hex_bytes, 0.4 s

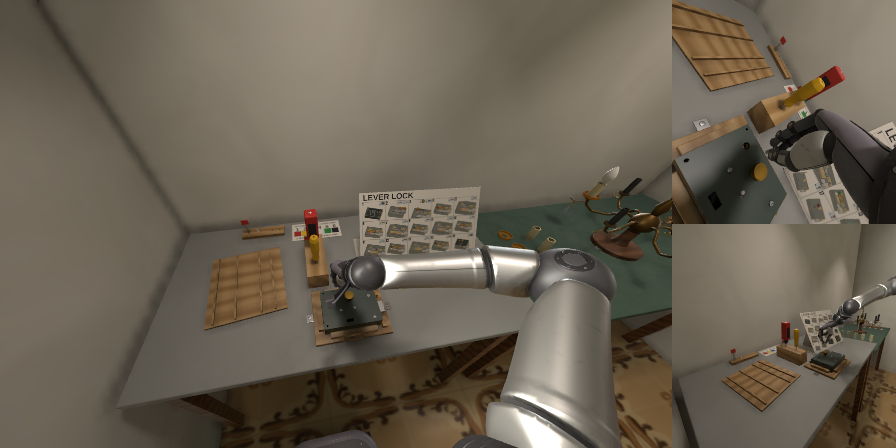R 9 550 343, 0 100 0, -45 0 90, 2, tips 12 31 105, 20 46 106, 5 47 106, -8 34 54. Base. Camera 1514, 0 68 73, 100 0 0

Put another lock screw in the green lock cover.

9D9681934800804691FFF80080080080080080080080080080080080C800800800
